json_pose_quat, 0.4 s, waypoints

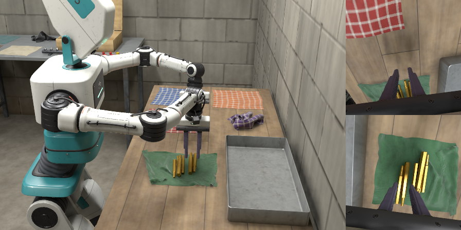R 498 12 49, 0 2 -100, -100 7 1, 36. L 509 187 77, -3 -25 -97, 100 -9 0, 28. Base. Camera 432 -1441 876, -1 91 -41, 100 1 0
{"right": {"position": [0.498, 0.012, 0.049], "rotation": [0.004, -0.681, 0.733, 0.007], "gripper": 0.036}, "left": {"position": [0.509, 0.187, 0.077], "rotation": [0.085, 0.733, 0.668, -0.095], "gripper": 0.028}, "base": [0.000, 0.000, 0.000]}

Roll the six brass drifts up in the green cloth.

{"right": {"position": [0.499, 0.017, 0.042], "rotation": [0.002, -0.681, 0.732, 0.000]}, "left": {"rotation": [0.085, 0.733, 0.668, -0.096]}}
